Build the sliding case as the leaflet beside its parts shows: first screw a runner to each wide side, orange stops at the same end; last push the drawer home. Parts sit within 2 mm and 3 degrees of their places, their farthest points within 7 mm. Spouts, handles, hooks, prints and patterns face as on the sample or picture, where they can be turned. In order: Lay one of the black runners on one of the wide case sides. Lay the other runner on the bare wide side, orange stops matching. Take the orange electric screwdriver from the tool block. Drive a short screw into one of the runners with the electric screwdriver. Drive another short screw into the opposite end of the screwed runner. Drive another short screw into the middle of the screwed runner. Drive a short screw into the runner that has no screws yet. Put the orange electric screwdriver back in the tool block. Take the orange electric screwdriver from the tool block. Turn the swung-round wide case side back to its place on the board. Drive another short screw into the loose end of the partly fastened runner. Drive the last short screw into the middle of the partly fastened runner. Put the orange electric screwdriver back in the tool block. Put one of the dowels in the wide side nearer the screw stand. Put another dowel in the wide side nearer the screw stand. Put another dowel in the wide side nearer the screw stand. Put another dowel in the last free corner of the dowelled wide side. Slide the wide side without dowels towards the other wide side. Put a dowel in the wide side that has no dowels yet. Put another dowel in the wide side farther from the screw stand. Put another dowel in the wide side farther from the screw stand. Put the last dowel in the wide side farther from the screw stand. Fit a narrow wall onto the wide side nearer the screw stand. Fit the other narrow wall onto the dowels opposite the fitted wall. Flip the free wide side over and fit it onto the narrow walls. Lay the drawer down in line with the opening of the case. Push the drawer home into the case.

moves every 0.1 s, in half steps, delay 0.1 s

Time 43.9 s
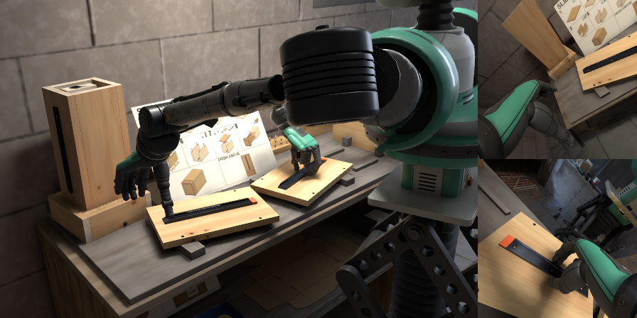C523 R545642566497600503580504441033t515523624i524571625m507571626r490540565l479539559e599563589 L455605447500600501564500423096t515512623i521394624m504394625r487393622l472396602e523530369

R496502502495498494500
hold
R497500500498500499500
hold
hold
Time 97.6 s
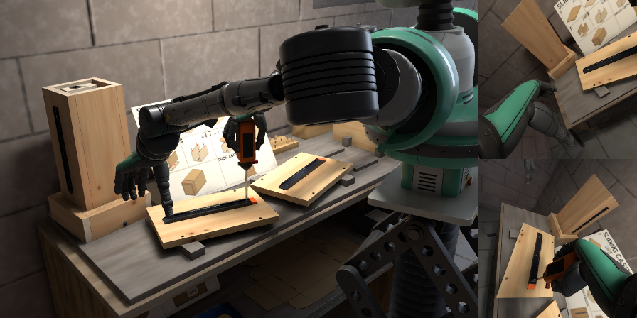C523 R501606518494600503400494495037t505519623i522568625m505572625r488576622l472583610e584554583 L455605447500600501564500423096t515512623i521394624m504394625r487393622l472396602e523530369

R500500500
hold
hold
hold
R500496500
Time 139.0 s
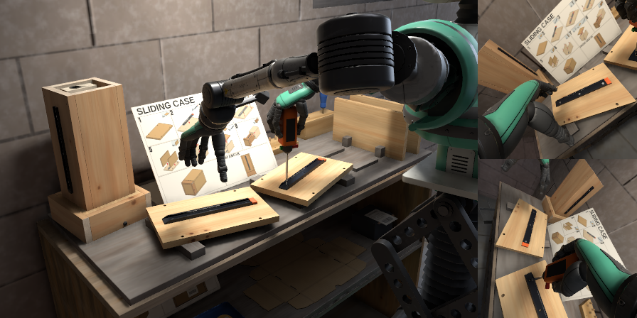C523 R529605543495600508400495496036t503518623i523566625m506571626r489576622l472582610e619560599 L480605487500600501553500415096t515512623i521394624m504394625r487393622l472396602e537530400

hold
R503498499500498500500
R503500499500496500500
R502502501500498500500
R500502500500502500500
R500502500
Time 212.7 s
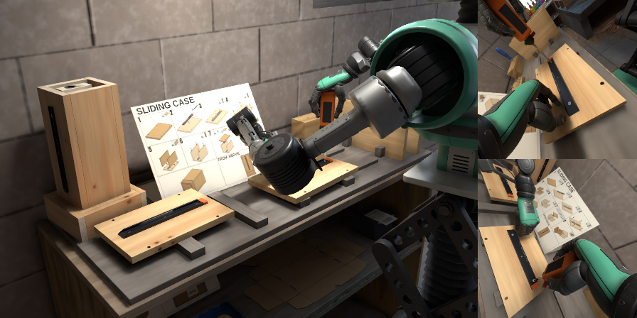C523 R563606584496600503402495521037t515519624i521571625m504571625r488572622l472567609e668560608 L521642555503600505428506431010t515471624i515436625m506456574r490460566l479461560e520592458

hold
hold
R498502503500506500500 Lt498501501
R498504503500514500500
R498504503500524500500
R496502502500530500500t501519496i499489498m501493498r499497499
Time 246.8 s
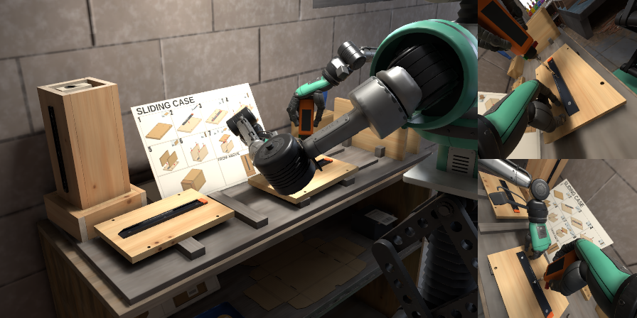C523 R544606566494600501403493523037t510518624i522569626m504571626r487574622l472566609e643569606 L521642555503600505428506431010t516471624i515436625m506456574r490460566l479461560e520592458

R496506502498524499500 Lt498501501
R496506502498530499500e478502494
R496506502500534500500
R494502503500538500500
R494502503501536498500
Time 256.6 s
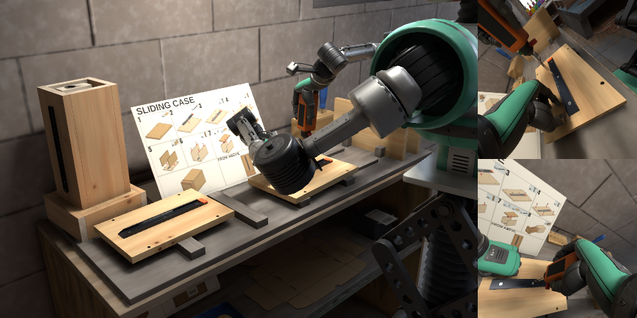C523 R543603568495600506468493595037t507518624i521567625m505571626r488574622l472566609e617560598 L521642555503600505428506431010t516471624i515436625m506456574r490460566l479461560e520592458

R498488503e501486503 L501514498
R500464504e501464505 L500506500500500500500
R503452527498498499500e515440513 L500498500t499502501
R508458562498494499500e548438530 L500488500
R515474594501492498500e568460534 L500478500
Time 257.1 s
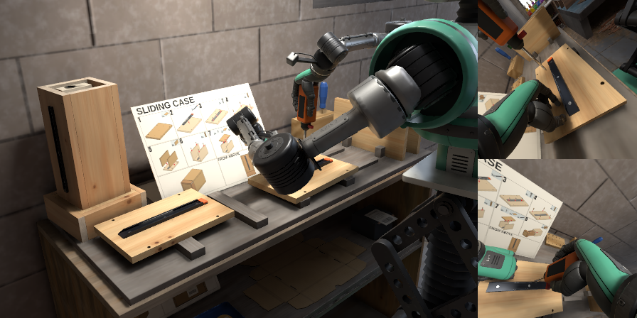C523 R543596572495600505467494594036t506518624i522567625m505571626r488574622l472566609e618553600 L521641555503600505428505431011t515472625i515436625m506456574r490460566l479461560e520592458

R519488608501490498500e580484534 L502470501t500499500
R519494612500490500500e578498529 L497460498t500498499
R518500612500490500500e578504524 L492452491
R517500611501490498500e566512517 L476454474500502500500
R517496611501490498500e560508512 L451464453499504502500
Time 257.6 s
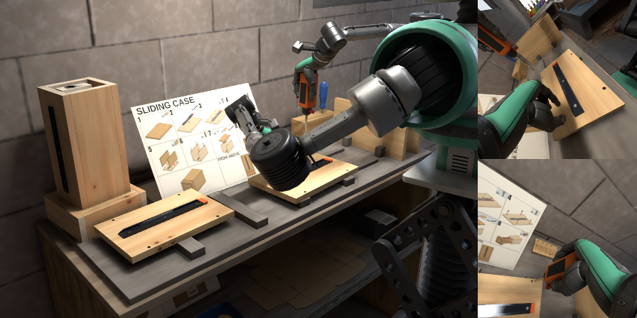C523 R547594601496600505459494591036t506518624i522567625m505571626r488574622l472566609e637549608 L520631554503600505427506431010t515471624i515436625m506456574r490460566l479461559e518589457

R518500612501490498500e555506509 L436478435497506501500
R517496611502490501500e550500506 L427480430497506501500
R518500609503492499500e542502503 L428486429497506501500
R518500612501492498500e531502502 L428484429499506502500
R517500611501490498500e525500501 L431486432499504502500
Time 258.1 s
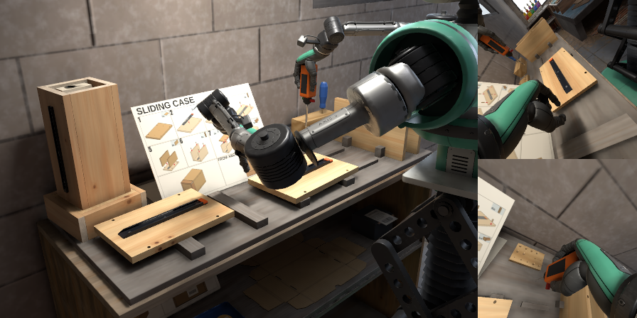C523 R552594630497600505451494587036t506518624i522567625m505571626r488574622l472566609e651550610 L503626537502600504424504435010t515471624i515436625m506456574r490460566l479461559e515583447

R517500611500490500500e516502500 L435488437496504502500
R517496611502490501500e504502500 L441486443496504502500
R517500611503490499500e496502500 L450490450497504501500
R517500607501492498500 L460494461497504501500
R515500599501492498500 L470494469
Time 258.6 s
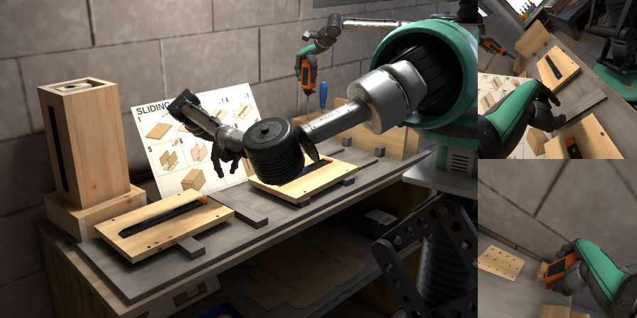C523 R557595659498600505443495582036t506518624i522567625m505571626r488574622l472566609e654550610 L487623522501600503422503438010t515471624i515436625m506456574r490460566l479461559e514578441

R510502587502492501500 L480494479
R507508571502494501500
R507514548502496501500 L499500497
R503524523
R499520506
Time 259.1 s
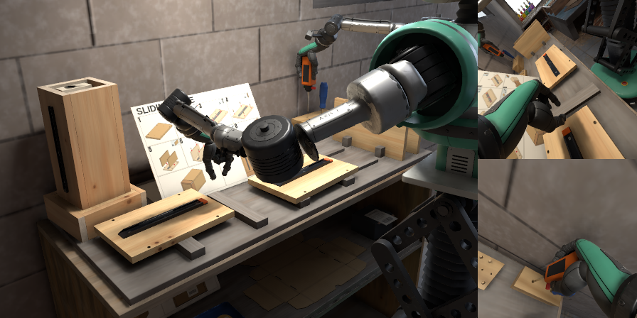C523 R560598678499600505438495579036t506518624i522567625m505571626r488574622l472566609e647552609 L484622519500600502421502438010t515471624i515436625m506456574r490460566l479461559e514577441

R498510499501500498500
hold
hold
hold
hold
hold
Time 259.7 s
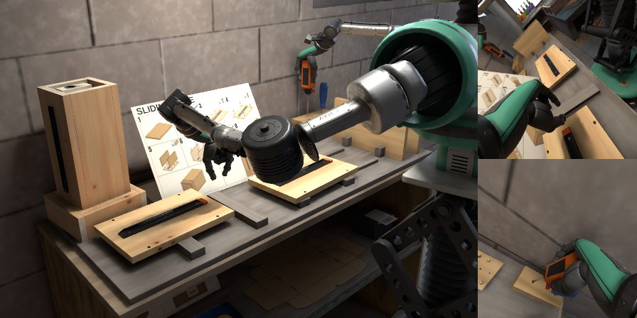C523 R560600679499600505438495579036t506518624i522567625m505571626r488574622l472566609e646553609 L484622519501600502421502438010t515471624i515436625m506456574r490460566l479461559e514577441

R502496497
R504494498
hold
hold
hold
R498500496 L500498500t500506500i500494500
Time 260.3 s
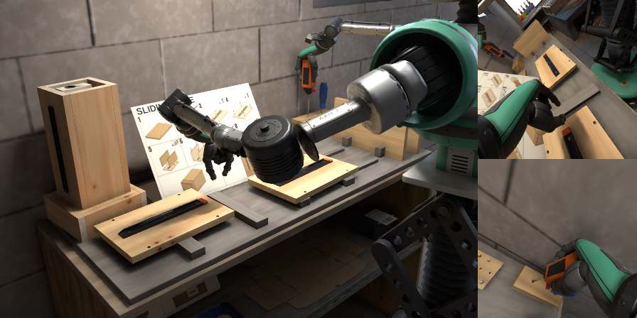C523 R560600678499600505438495579036t506518624i522567625m505571626r488574622l472566609e647553609 L484622519501600502421502438010t515471624i515436625m506456574r490460566l479461559e514577441

R497504494 L500498500500502500500t500511500i500488500
R499510495 Lt500516500i500484500
R501516498 Lt500517500i500482500
R500524500 Lt500518500i500483500
R500530500 Lt500518500i500483500
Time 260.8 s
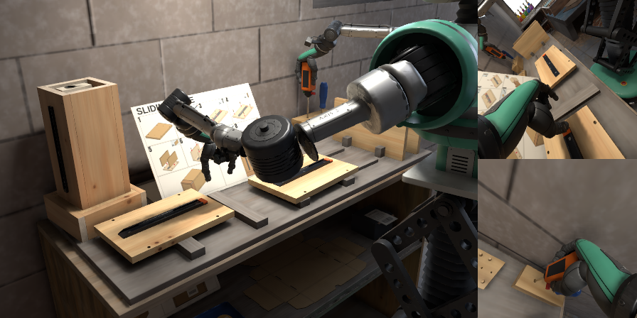C523 R560603678499600505438495579036t506518624i522567625m505571626r488574622l472566609e647554609 L484622519501600502421502439038t515489625i515416626m506456574r490460566l479461559e513577441

R500538500 Lt500518499i500483499
R503550499500500500500e498512499 Lt500515498i500486498
R503566499t511526495i499491498 L499500502
R501572505
R497534505
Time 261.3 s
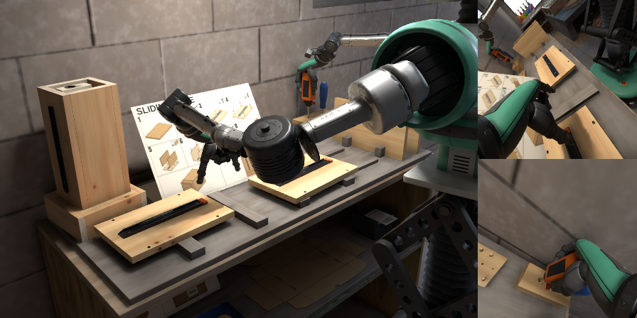C523 R560613677499600506438495578037t508517624i521567625m505570626r488574622l472566609e646557609 L484622518500600502421502439072t515512623i515395624m506456574r490460566l479461559e514577441

R498514499t505525495i499489497r499497499
R501506494t501524495i499487496 L501498494
R500502496
Rt500524495
hold
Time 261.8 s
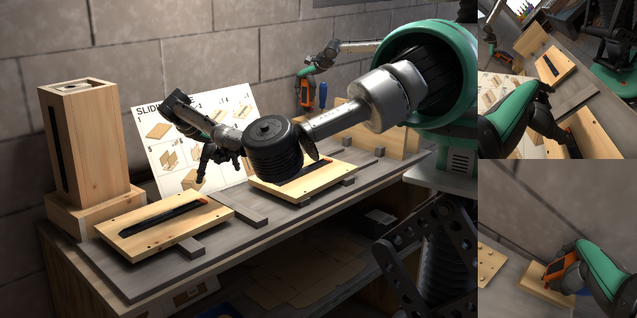C523 R560617678499600506438494578037t510518624i521569626m505571626r487573622l472566609e645559608 L484622518501600502421502439072t515513623i515394624m506456574r490460566l479461559e513577441

Rt499523494i500487496r501498500
hold
Rt498524494
hold
R502498501t500512499i500494499m500496499r500499500
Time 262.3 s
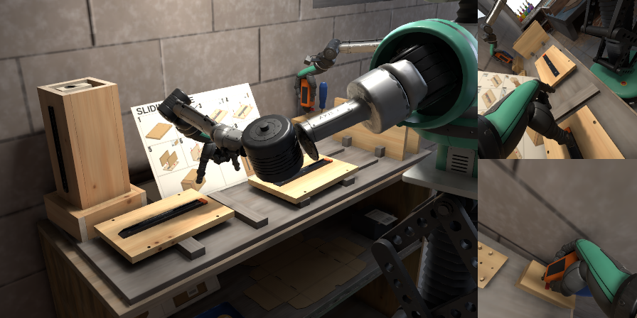C523 R560617678499600506438495578036t507518624i521568625m505570626r488574622l472566609e645559608 L484622519501600502421502439072t515513623i515394624m506456574r490460566l479461559e513577441

Rt501500500i500501500m500499500r500499500
R501498498t501499500m500501500r500501500l500501500
R501498498t501499500i500502500m500502500r500502500l500502500
Rt501499500i500502500m500503500r500503500l500503500
Rt501498500i500503500m500503500r500503500l500504500
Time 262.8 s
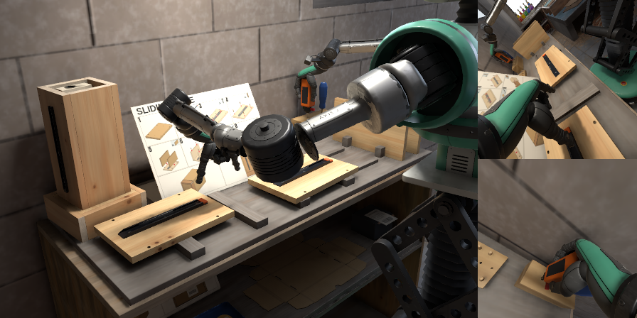C523 R560617678499600506438495578041t508515624i521570625m505572626r488575622l472567609e646559608 L484622519501600502421502439072t515513623i515394624m506456574r490460566l479461559e513577441

Rt503494500i500510500m500509500r500508500l500513500
Rt505490500i500514500m500512499r500511500l500517500
Rt505494500i500512500r500508500l501514500
Rt504498500
Rt502501500l501503500
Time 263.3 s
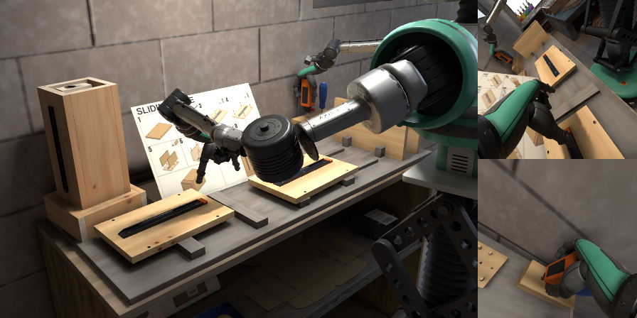C523 R560617678499600506438495578062t512507624i521583625m505584626r488586622l472584609e645559609 L484622519501600502421502439072t515513623i515394624m506456574r490460566l479461559e513577441

Rm499500500l500502500
Rt501501500
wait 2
R500478500
R501454498
R501428498
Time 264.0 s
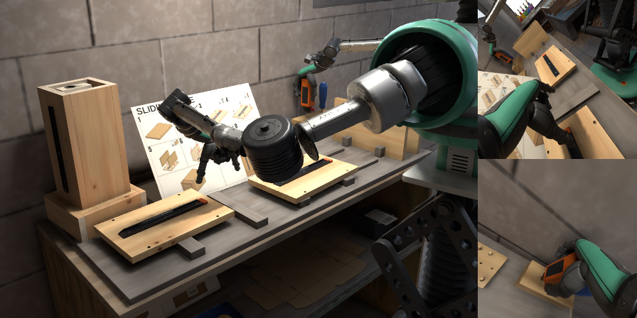C523 R560615678499600506438495578063t515508624i521585625m504585625r488586622l473588609e646559609 L484622519501600502421502439072t515513623i515394624m506456574r490460566l479461559e513577441

R499416495
R489416475
R479432453e511468502
R469462434
R467486425
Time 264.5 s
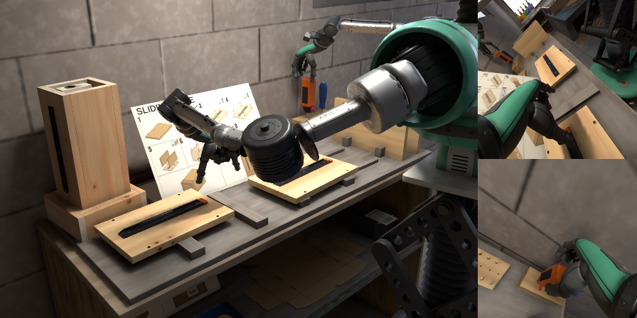C523 R557596671498600506438494579062t515508624i521585625m504585625r488586622l473588609e648552609 L484622519501600502421502439072t515513623i515394624m506456574r490460566l479461559e513577441

R467500428
R472500440
R479500453
R483500465
R490500481
